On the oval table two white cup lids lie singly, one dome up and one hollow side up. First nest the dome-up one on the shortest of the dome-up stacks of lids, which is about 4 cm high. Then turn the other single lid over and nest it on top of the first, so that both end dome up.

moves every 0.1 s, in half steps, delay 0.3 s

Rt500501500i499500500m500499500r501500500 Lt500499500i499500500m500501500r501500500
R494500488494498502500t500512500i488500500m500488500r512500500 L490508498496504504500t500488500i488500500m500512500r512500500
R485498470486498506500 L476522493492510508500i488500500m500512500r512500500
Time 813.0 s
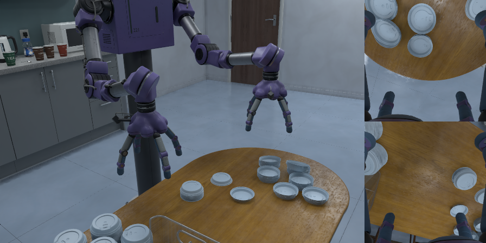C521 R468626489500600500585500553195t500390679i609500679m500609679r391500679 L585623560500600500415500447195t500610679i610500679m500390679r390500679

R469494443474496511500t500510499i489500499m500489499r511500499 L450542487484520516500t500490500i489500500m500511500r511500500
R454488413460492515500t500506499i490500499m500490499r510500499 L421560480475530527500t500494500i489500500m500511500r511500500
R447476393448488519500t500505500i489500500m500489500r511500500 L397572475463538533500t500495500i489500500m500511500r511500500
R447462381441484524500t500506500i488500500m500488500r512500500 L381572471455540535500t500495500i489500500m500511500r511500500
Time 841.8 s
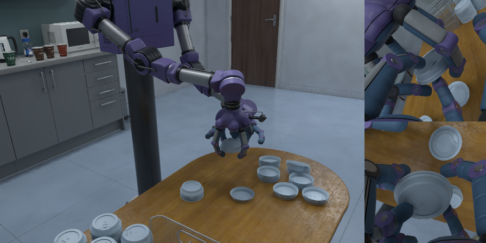C521 R544638530504599510409508458074t500453679i547500679m500547679r453500679 L546630536466510406406500534186t500606679i513500677m500400679r482500679

Lr497500500
Lr497500500
Lr497500500
Lr497500500
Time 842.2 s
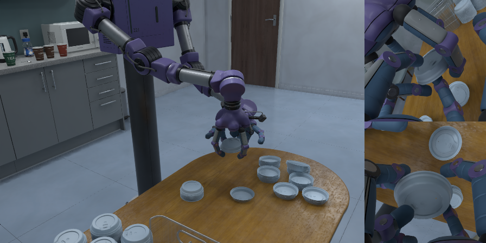C521 R544638530504599510409508458074t500453679i547500679m500547679r453500679 L546630536466510406406500534186t500606679i519500679m500400679r479500678

L502498508r497500500
L506498518r497500500
L513498532r497500500
L517496544500502500500r497500500
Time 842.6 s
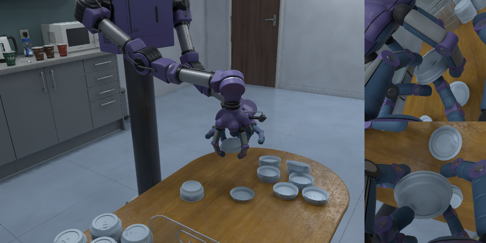C521 R544638530504599510409508458074t500453679i547500679m500547679r453500679 L546629537466510406406500534186t500606679i520500679m500400679r475500678

R496502498498498500500 L521496555r497500500
R492506496498494500500 L528494563500500498500r497500500
R478514493498486500500 L540504569504498494500r497500500
R466522487498478498500 L554514567506498488500r497500500
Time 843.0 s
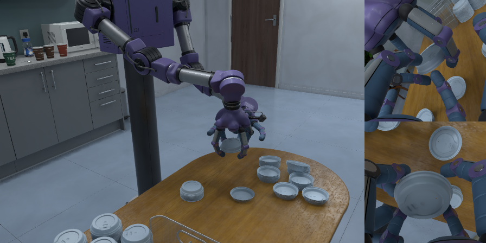C521 R543638529504599510410508458074t500453679i547500679m500547678r453500679 L550629546465510407406500535186t500606679i520500679m500400679r472500678

R450530481498470496500 L568526562508496482500r496500500
R435536478496462496500 L580534560511494476500r496500500
R423542476494454498500 L577532554511494476500r496500500
R415542476494450500500 L567524546509496480500r495500501
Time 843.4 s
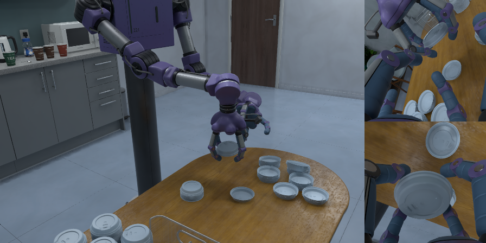C521 R536642527504600509418508444074t500453679i547500679m500547678r453500679 L561632560469517407406507533186t500606679i520500679m500400679r469500678

R409540480494450500500 L551518535508496486500
R408538482494450500500 L537512525506496490500
R416532488494452500500 L520508513504498494500
R426524490494458502500
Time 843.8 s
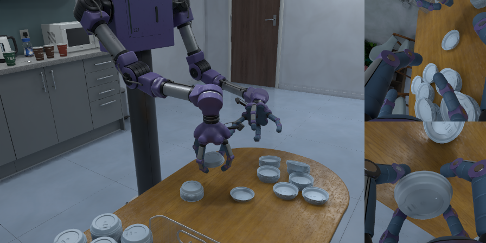C521 R519651522503600506443506418074t500453679i547500679m500547678r453500679 L576638570475528407407518531186t500606679i520500679m500400679r464500679

R436520494494462502500
R444516495496466502500
R456512497498476504500
R472508499498484502500
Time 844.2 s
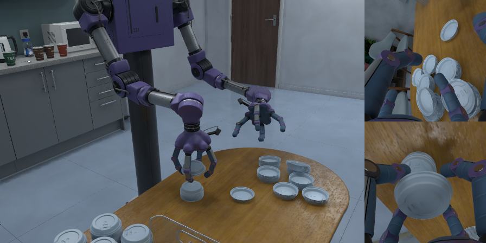C521 R502657519501600502472502404074t500453679i547500679m500547678r453500679 L578639572476530408407520531186t500606679i520500679m500400679r463500679

R486504500 L500500500
hold
R500500498500500502500
hold
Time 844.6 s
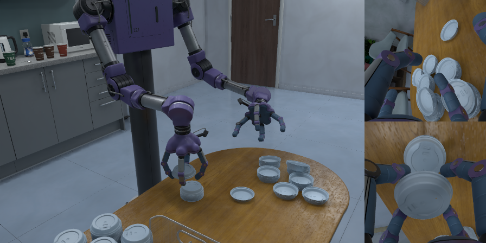C521 R495659519500600500486500401074t500453679i547500679m500547678r453500679 L578639572476530408407520530186t500606679i520500679m500400679r463500679

hold
R506506506 Lt500490501i512500502m500519500r486500501
R516516512 Lt500481500i559500502m500512500r450500500
R527526519
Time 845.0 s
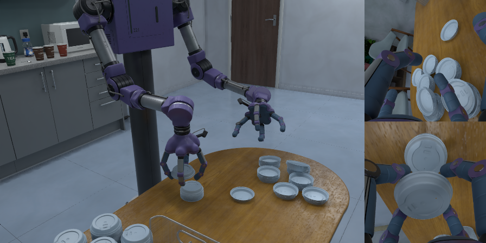C521 R495659519500600500486500401074t500453679i547500679m500547678r453500679 L578639572476530408407520530186t500606679i520500679m500400679r463500679

R531534523 Li552500497
R525536519 Lt500498500
R514532512
R508524504
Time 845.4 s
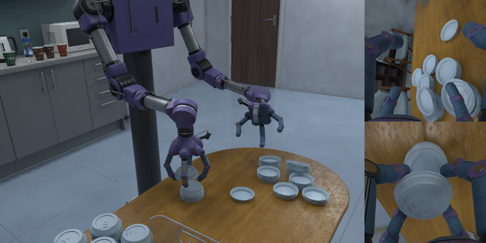C521 R500664522499600500486500401074t500453679i547500679m500547678r453500679 L578639572477530408407520530155t500588679i575500682m500413679r417500680

R502516502
R500508500
hold
hold
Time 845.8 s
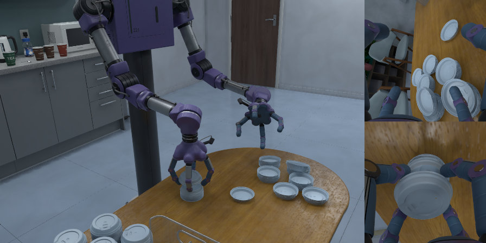C521 R502669524499600500486500401074t500453679i547500679m500547678r453500679 L578639572477530408407520530155t500588679i587500679m500413679r413500679

hold
R500502500t500494500i506500500m500507500r494500500
R500506500t500484500i516500500m500516500r484500500
R500510500
R500510500
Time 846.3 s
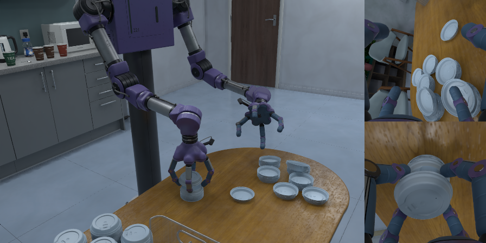C521 R502670524500600500486500401074t500453679i547500679m500547679r453500679 L578639572476530408407520530155t500588679i587500679m500413679r413500679

R500510500m500504500
R500510500
R500510500
R500510500
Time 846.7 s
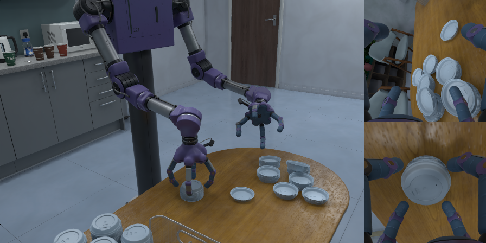C521 R502672524499600500485500401104t500438679i562500679m500562679r438500679 L578639572477530408407520530155t500588679i587500679m500413679r413500679

R500508500
R500506500
hold
hold
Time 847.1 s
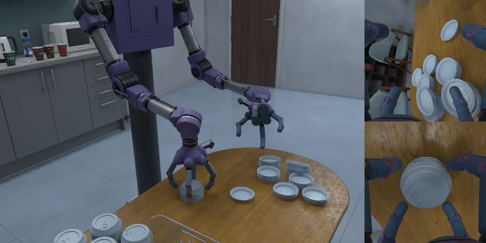C521 R502674524499600500486500401105t500437679i563500679m500562679r437500679 L578639572477530408407520530155t500588679i587500679m500413679r413500679

hold
R498490500t500488500i512500500m500512500r488500500
R498478500t500476500i524500500m500524500r476500500
R502460498500502498500t500477500i523500500m500523500r477500500
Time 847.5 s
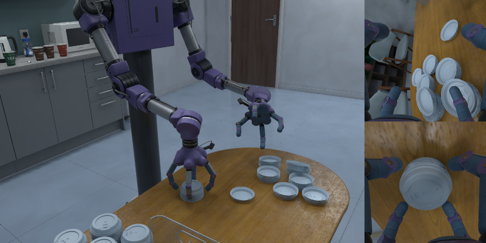C521 R502674524500600500486500401105t500437679i563500679m500562679r437500679 L578639572476530408407520530155t500588679i587500679m500413679r413500679

R506448494500504496500
R524446483500516486500
R543452477499528476500
R569458470499542464500m500501500
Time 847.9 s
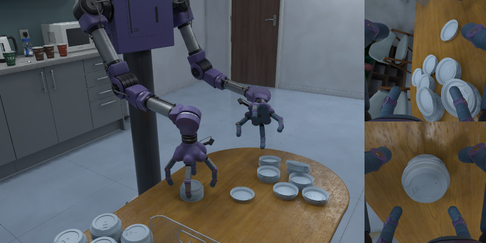C521 R502666523501600500484500401152t500413679i586500679m500585679r414500679 L578639572476530408407520530155t500588679i587500679m500413679r413500679

R589458468499550456500
R601456469501552452500
R607450475503552452500
R608446485507548454500
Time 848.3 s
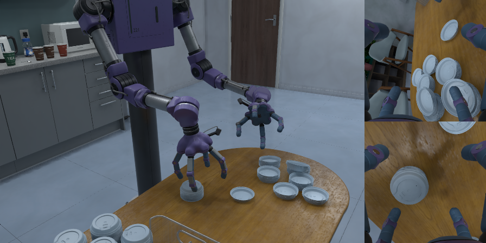C521 R517657517524597495457506410155t500412679i587500679m500587679r413500679 L578639572476530408407520530155t500588679i587500679m500413679r413500679

R608444493507544454500
R602444497507542456500
R592448500509538460500
R564470492507528468500
